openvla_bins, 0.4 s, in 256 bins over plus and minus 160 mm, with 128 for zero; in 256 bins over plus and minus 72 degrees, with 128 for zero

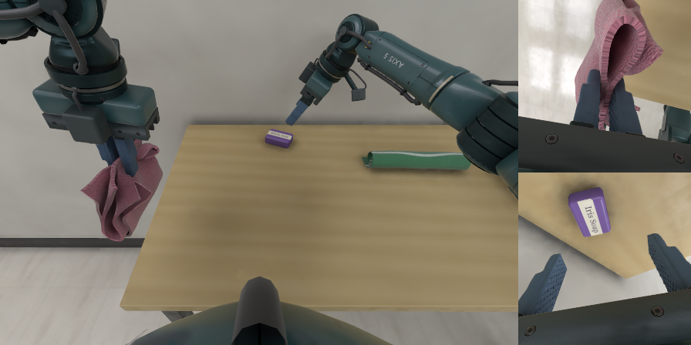R 97 -158 615, -43 50 75, -39 64 -66, 82. L -198 -9 350, -15 70 70, 99 12 8, 10. Base. Head 0 45. Camera 445, 0 -71 -70

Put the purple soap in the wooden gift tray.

128 128 128 128 128 128 191 128 128 128 128 128 128 12 137 133 128 128 128
